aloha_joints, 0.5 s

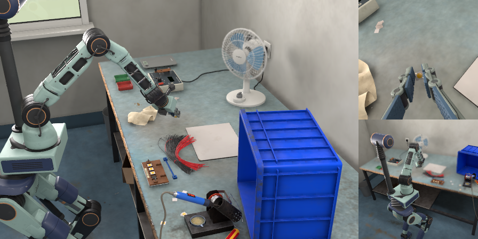R joints -16 42 5 103 94 27 50, 587 346 817, 33 64 -69, 89 -45 1, 17. Torso joints 263. Base. Camera 529 -1643 1831, 3 88 -47, 100 -5 -3
[-0.271, 0.741, 0.094, 1.804, 1.633, 0.466, 0.871, 0.13, 0.263, 0.000, 0.000, 0.000]

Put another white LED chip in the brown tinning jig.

[-0.071, 0.669, 0.003, 1.887, 1.336, 0.760, 0.833, 0.10, 0.263, 0.000, 0.000, 0.000]
